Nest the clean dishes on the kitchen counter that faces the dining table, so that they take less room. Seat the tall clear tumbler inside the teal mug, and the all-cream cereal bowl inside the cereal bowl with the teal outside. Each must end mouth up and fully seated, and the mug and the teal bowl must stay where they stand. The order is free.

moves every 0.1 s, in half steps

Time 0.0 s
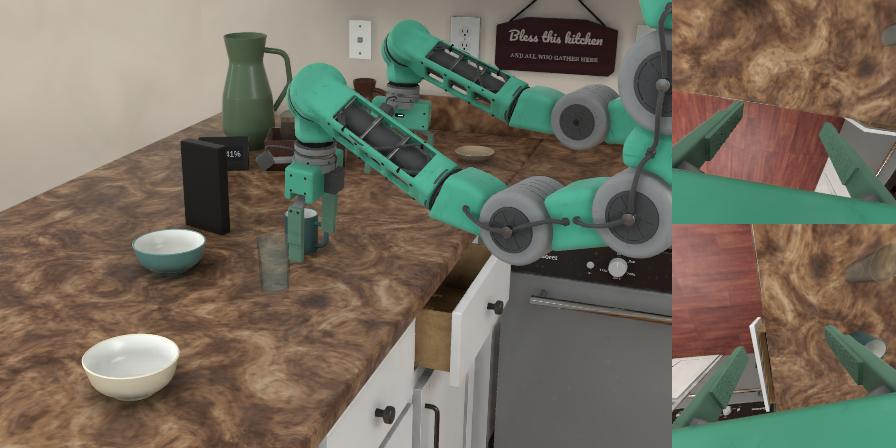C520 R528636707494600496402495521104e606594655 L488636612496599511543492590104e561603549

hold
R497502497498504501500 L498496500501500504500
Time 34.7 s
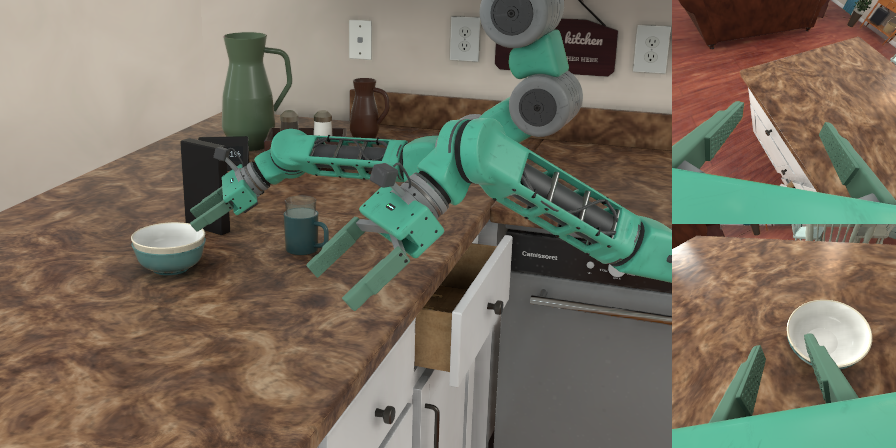C520 R425662714418557495488491599056e558612674 L495618529427560468460500591104e626622560

R570464508473510491540
R546476506483506496540
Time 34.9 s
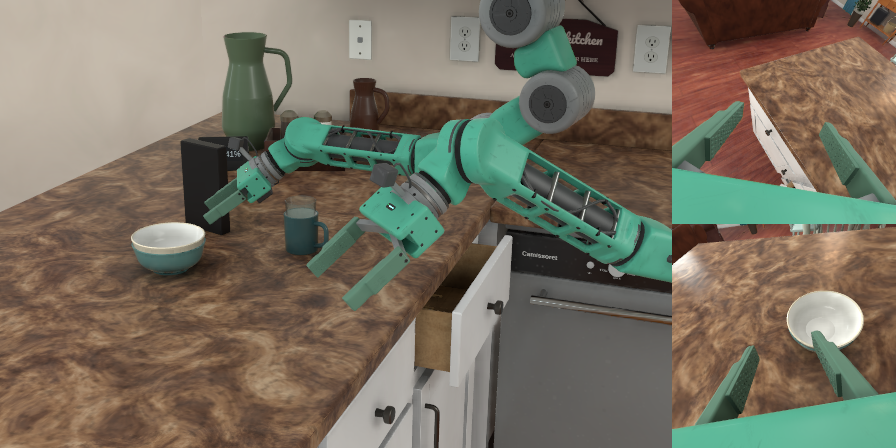C520 R432658715419558493491499600074e563611672 L495618529427560468460500591104e626622560

R522490502490502498534
hold
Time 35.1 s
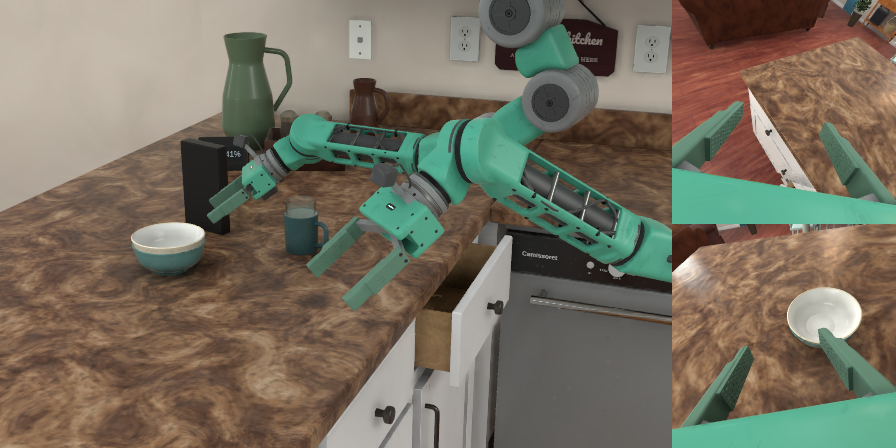C520 R433657715419559492492502600092e565611671 L495618529427560468460500591104e626622560

hold
hold
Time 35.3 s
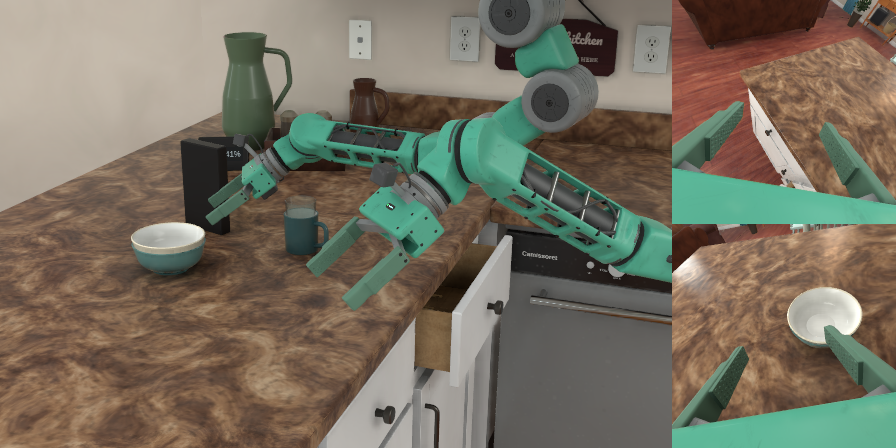C520 R433657715419559492492502600104e565611671 L495618529427560468460500591104e626622560

hold
hold
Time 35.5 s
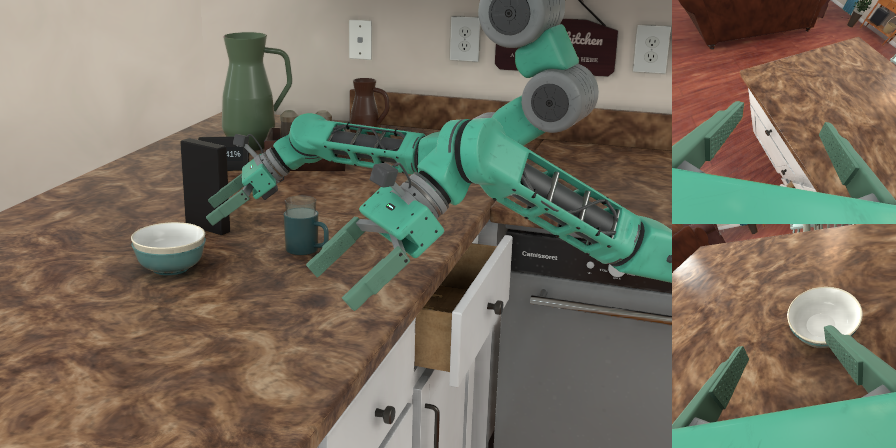C520 R433657715419559492491502600104e565611671 L495618529427560468460500591104e626622560

hold
hold
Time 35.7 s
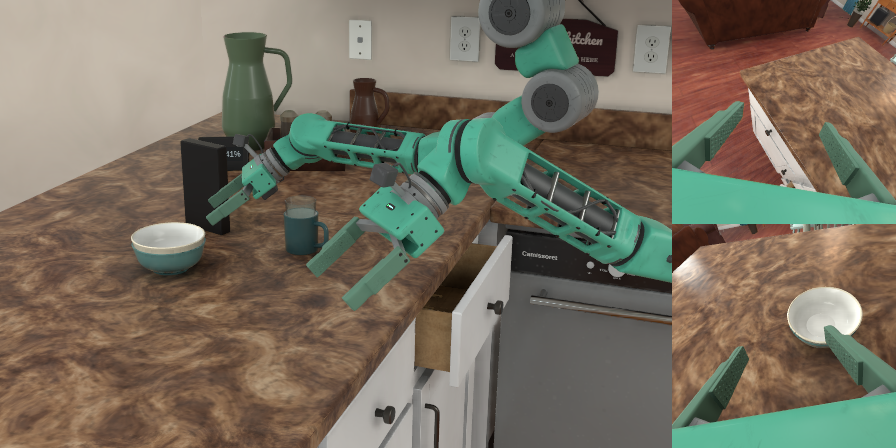C520 R433657715419559492491502600104e565611671 L495618529427560468460500591104e626622560

hold
hold
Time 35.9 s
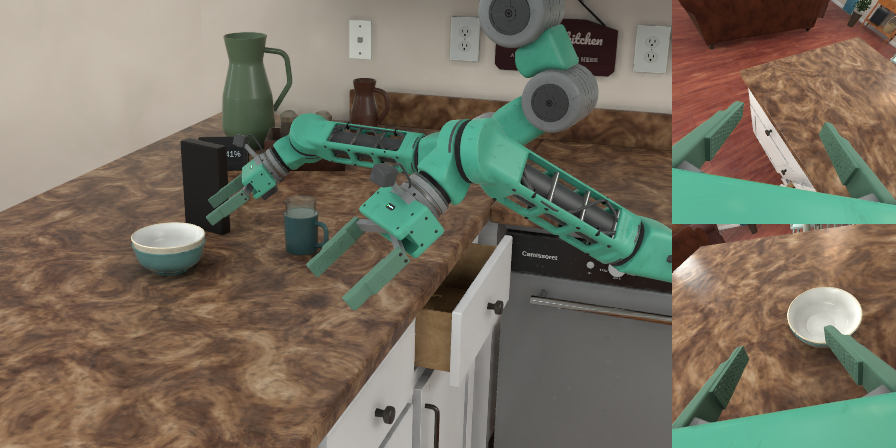C520 R433658715419559492491502600104e565611671 L495618529427560468460500591104e626622560

hold
hold
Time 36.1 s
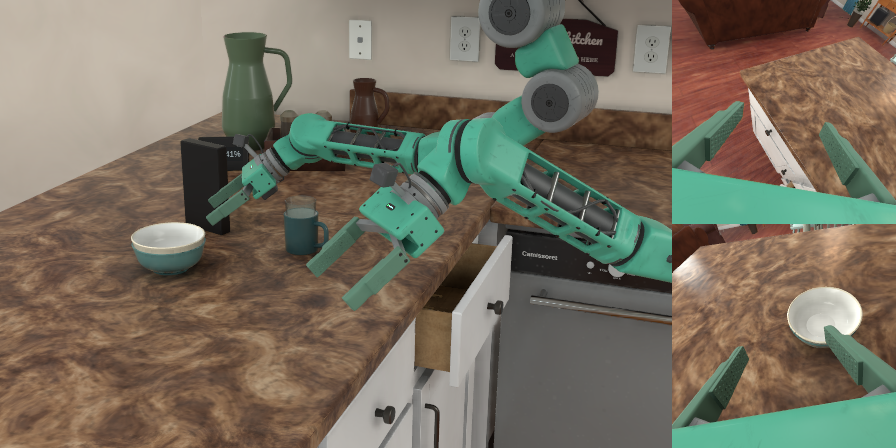C520 R433658715419559492491502600104e565611671 L495618529427560468460500591104e626622560

done
